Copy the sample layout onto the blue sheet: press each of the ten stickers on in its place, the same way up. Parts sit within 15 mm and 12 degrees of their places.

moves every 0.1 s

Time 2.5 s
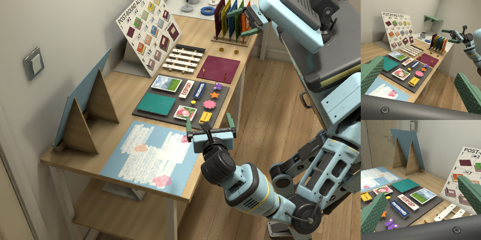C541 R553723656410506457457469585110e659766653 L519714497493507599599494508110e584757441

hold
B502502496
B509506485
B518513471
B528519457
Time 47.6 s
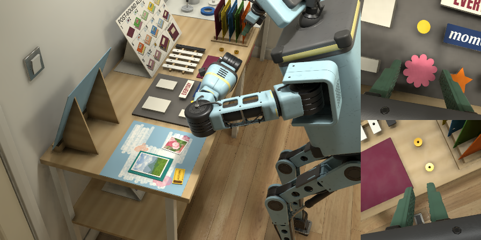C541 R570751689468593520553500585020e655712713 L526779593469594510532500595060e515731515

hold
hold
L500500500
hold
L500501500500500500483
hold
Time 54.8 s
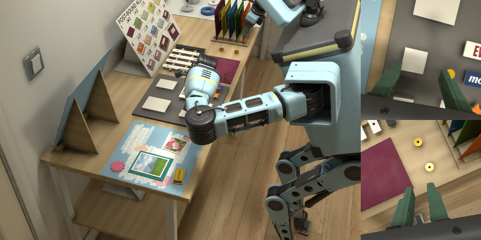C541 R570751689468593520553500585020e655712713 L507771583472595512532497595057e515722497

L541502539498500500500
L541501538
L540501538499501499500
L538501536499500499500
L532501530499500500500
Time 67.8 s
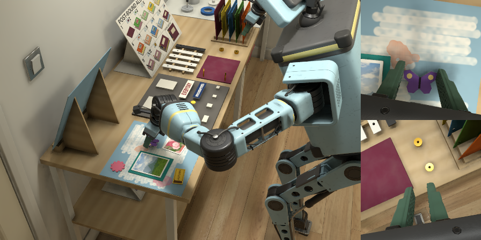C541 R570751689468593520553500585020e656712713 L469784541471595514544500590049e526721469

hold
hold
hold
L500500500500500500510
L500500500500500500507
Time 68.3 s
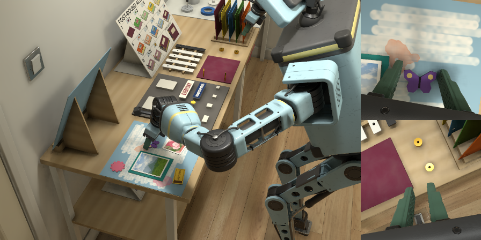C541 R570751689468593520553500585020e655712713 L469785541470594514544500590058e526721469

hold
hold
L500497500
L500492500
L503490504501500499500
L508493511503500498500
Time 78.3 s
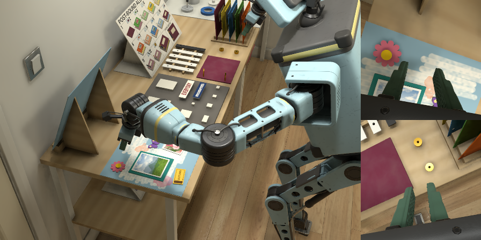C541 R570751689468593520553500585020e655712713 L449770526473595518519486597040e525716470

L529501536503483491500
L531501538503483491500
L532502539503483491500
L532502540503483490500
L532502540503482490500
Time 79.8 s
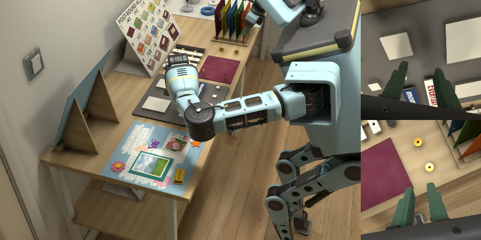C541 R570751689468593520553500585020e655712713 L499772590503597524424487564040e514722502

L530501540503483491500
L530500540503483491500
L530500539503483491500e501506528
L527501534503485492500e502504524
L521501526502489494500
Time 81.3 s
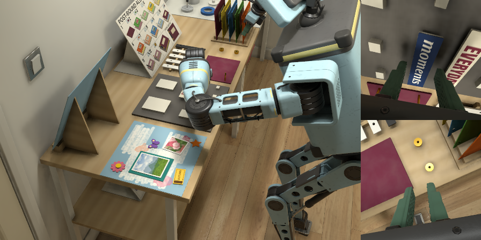C541 R570751689468593520553500585020e656712713 L518780618511594532405500532044e516731523

hold
hold
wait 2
L500499500500500500478
hold
L500500500
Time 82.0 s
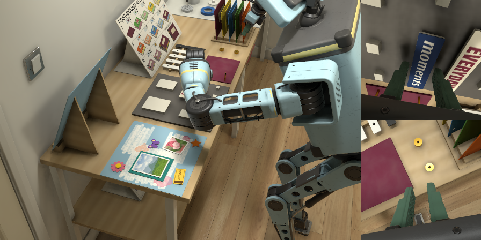C541 R570751689468593520553500585020e656712713 L518780618511594532405500532030e516731523

hold
L499499499
L498489497
L494479493500500500504
L484481481
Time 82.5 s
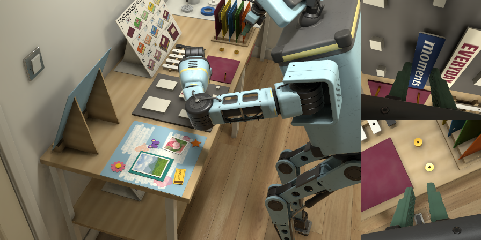C541 R570751689468593520553500585020e656712713 L517776617511594533405500532029e515729522

L474491469
L468498461
L466501459e499495464
L465501458e500494465
L465501458e502495468
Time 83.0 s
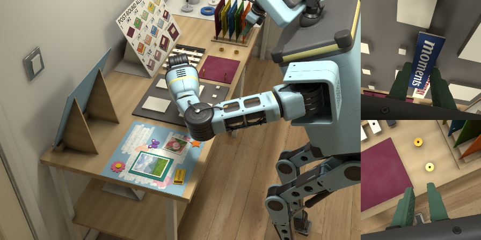C541 R570751689468593520553500585020e656712713 L501774597511594533405500533029e515726504

L465501458
L465501458
L465502458
L465502459500499500500
L465502458
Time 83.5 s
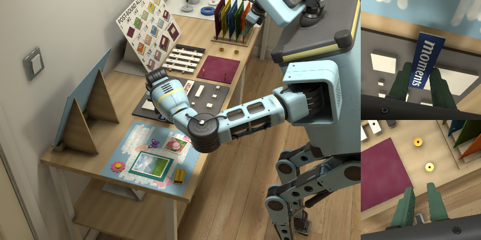C541 R570751689468593520553500585020e656712713 L482775574511594533405500532029e517725491

L465502458e503494486
L466503459499500501500e502493489
L468504462
L477512472
L486519484
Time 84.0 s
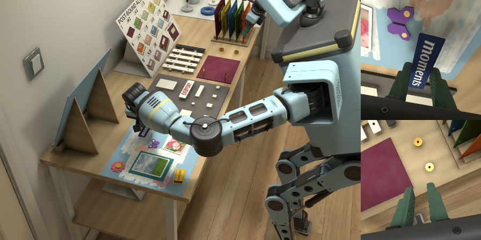C541 R570751689468593520553500585020e656712713 L466777553511594533405500532029e518724486

L494523494
L498520499
L500512500
hold
L500500500
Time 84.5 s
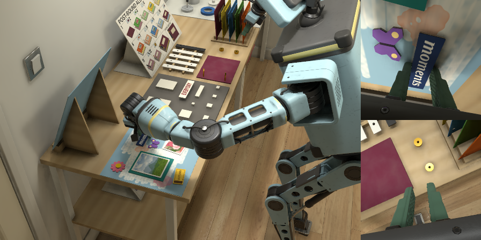C541 R570751689468593520553500585020e655712713 L464785552511594532405500532029e519727487

hold
L500500500500500500510
hold
hold
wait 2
L500495500
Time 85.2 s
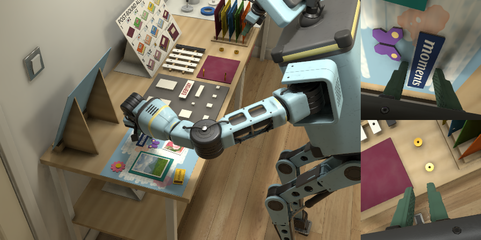C541 R570751689468593520553500585020e655712713 L464785552511594532405500532039e519727487

L502490500500500499500
L512491498498500493500
L522497496496500488500
L517503498497500491500
L507507499
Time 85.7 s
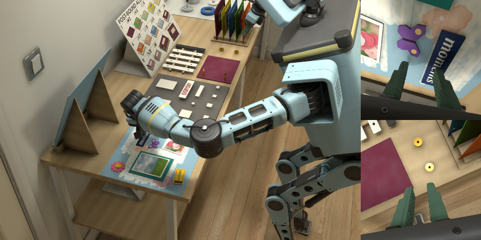C541 R570751689468593520553500585020e655712713 L470783551521593529406512531039e519726487

L501508500
L500507500
hold
L500507500
hold
hold
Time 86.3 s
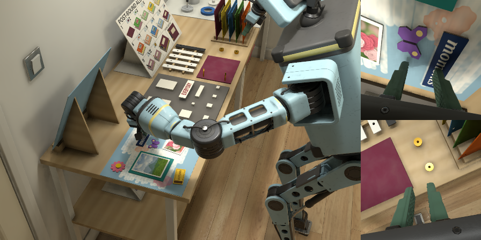C541 R571751689468593520553500585020e655712713 L471784551521593529406511532038e519727487

L501488501e498492499
L503471505e496485499
L509464519e496486503
L518472533501500501500e496492507
L523485544501500502500e496497512
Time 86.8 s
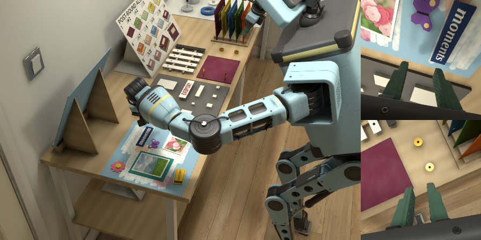C541 R570751689468593520553500585020e655712713 L475771559521593530406511531039e517722488

L525497547501500503500
L526502550502501503500
L526502549502501503500
L527502550502500502500
L527502550502500502500e496503529
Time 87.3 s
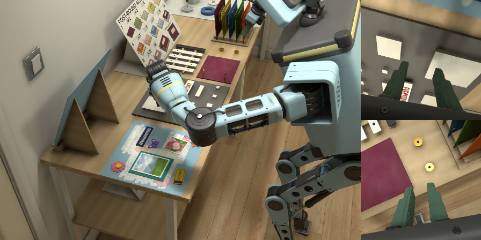C541 R570751689468593520553500585020e655712713 L488771585516593532405505532039e515725499

L526502548502500503500e497502529
L523501545502500503500e498501530
L520502538502500502500
L515501528501500502500
L508501514
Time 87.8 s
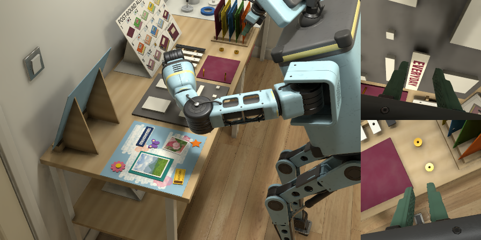C541 R570751689468593520553500585020e655712713 L499772607512593534405500532039e514726514

hold
hold
L500500500
hold
L501505502500500500505
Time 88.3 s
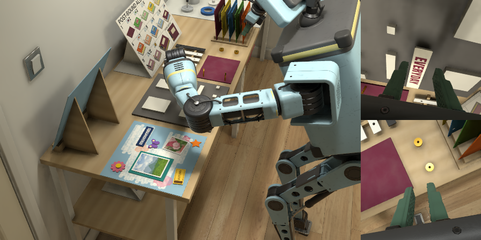C541 R570751689468593520553500585020e655712713 L500772608512593534405500532039e514726515

L502515504
L502520506
L502518506
L502512504
hold
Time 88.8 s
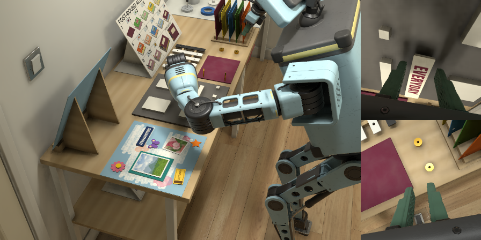C541 R570751689468593520553500585020e655712713 L501780610512593534405500532044e515730517

hold
L500500500
hold
L500500500500500500478
hold
hold
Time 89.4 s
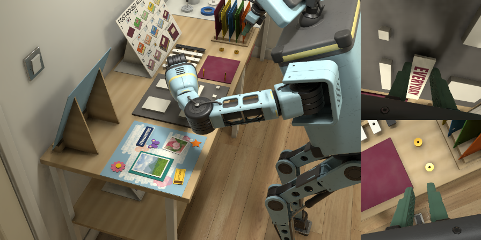C541 R570751689468593520553500585020e655712713 L501780610512593534405500532029e515730517

hold
L499494499
L497482496
L489479486500500500504
L479486472
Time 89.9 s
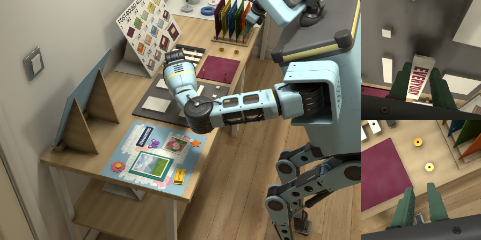C541 R570751689468593520553500585020e655712713 L498774606511593534405500532029e514727515

L471495461e499493470
L468500455e500494468
L467501455e502496470
L466502455e503498473
L466501455e503497477
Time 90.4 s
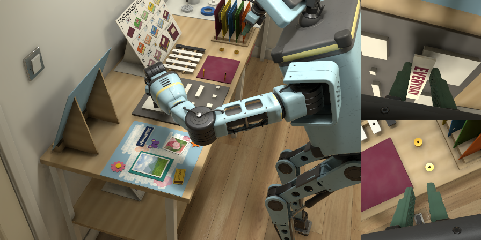C541 R570751689468593520553500585020e656712713 L481774582512593534405500532029e515725500

L467502455500499500500e504497478
L467501455
L467502455
L466502455
L466502454
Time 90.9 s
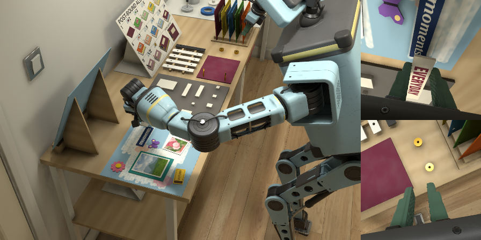C541 R570751689468593520553500585020e656712713 L463775558512593535405500532029e517724491

L467501455
L468502457
L473508463
L482517476
L490522488
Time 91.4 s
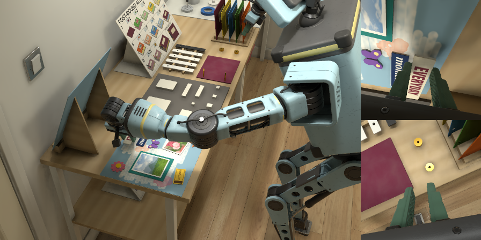C541 R570751689468593520553500585020e655712713 L450780539512593535405500532029e516723494

L495522496e499504508
L499517499e500503504
L500508500
hold
hold
hold
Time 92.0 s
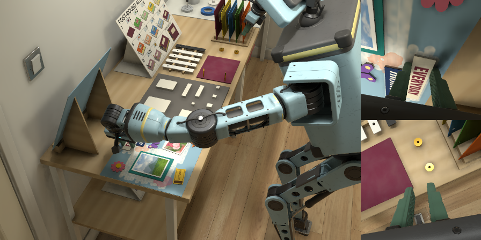C541 R570751689468593520553500585020e655712713 L449785538512593535405500532029e516725496

L500500500500500500521
hold
hold
hold
L500498500
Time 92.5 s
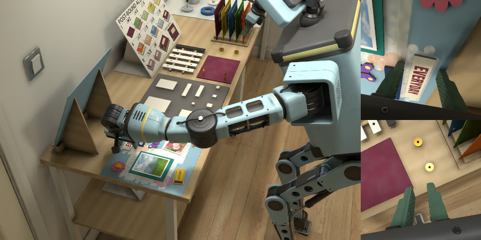C541 R570751689468593520553500585020e655712713 L449785538512593535405500532050e516725496

L500493500
L505490504499499499500
L516491511498500496500
L523496516498500493500
L525500518498500493500
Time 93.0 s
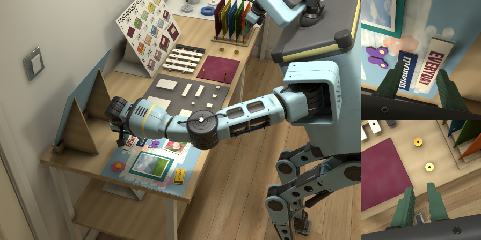C541 R570751689468593520553500585020e655712713 L456782543518593532405507531050e516724494

L520504514498500494500
L509507506
L502508502
L500507500
L500507500
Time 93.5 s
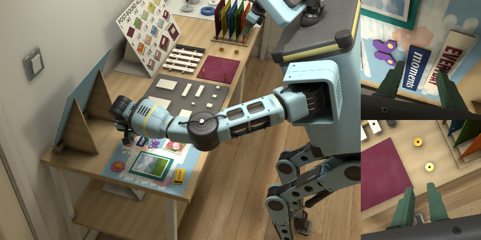C541 R571751689468593520553500585020e655712713 L460784546520593531405510531050e516726494

hold
hold
L501489499
L503470498
L506455496e500478484
L509454492499502501500e501478482
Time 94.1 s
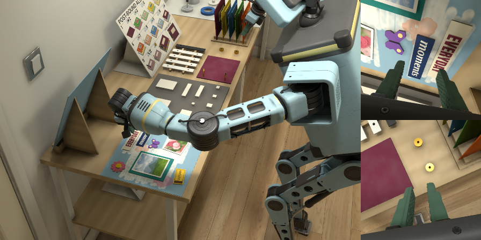C541 R570751689468593520553500585020e655712713 L461773545521593531405511531050e516721490

L508466491496506505500
L506480492493510508500
L505486492492513509500
L506486491492513510500
L508484490492513510500
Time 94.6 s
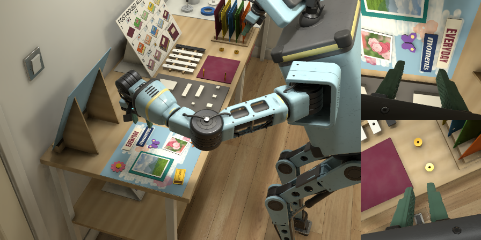C541 R570751689468593520553500585020e655712713 L465760541511598517412502547050e518714483

L509483489491513510500
L509482488491513510500
L510482488491513510500
L510482488492513510500
L510482488492512510500
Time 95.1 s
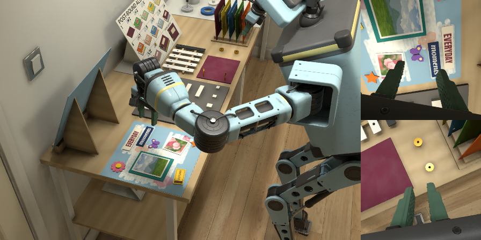C541 R570751689468593520553500585020e655712713 L470751535495600500426496567050e521709476

L510481488491512510500
L509481489491513510500
L509481488491513510500
L510481488492513510500
L510481489492513510500
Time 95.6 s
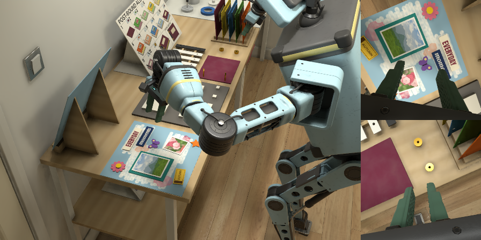C541 R570751689468593520553500585020e655712713 L475740528474596488445495583050e525705469

L509481489492512510500e509489487
L509481490491512510500e509491487
L509483491492511509500e508495489
L506490494495507505500e505496494
Le502499497
